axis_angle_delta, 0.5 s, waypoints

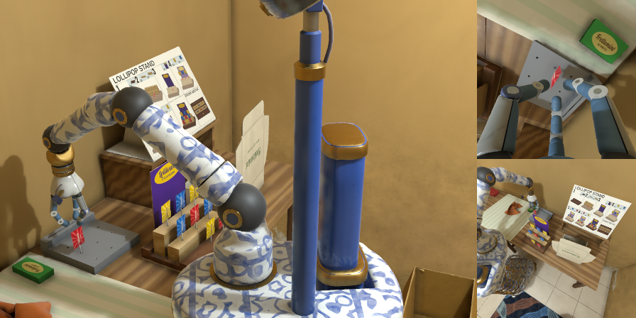R 535 -313 140, -5 -2 -100, 82 -56 -4, 26, tips 0 -21 146, 18 10 147, -17 10 146. Base. Camera 152 1219 1038, -5 -90 -43, -100 6 0

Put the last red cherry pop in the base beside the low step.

position: -0.1 0.0 -4.1; rotation: 0.01 0.22 -0.98 0.4; gripper: 2.6; thumb: 0.0 0.0 0.0; index: -0.1 0.0 0.0; middle: 0.0 0.0 0.0
base: 0.0 0.0 0.0
